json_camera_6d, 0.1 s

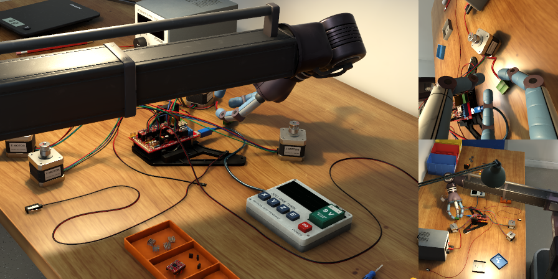R 29 -70 1243, -71 34 62, 52 84 13, 29, tips 0 -15 144, 23 13 147, -23 13 146. Camera 589, 4 -87 -49
{"arm": {"position": [0.029, -0.070, 1.243], "rotation": [0.480, -0.418, 0.772, 0.520, 0.843, 0.133], "gripper": 0.029, "thumb": [0.000, -0.015, 0.144], "index": [0.023, 0.013, 0.147], "middle": [-0.023, 0.013, 0.146]}}

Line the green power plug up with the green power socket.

{"arm": {"position": [0.029, -0.070, 1.243], "rotation": [0.480, -0.418, 0.771, 0.520, 0.844, 0.134], "gripper": 0.026, "thumb": [0.000, -0.008, 0.142], "index": [0.023, 0.013, 0.147], "middle": [-0.023, 0.014, 0.146]}}
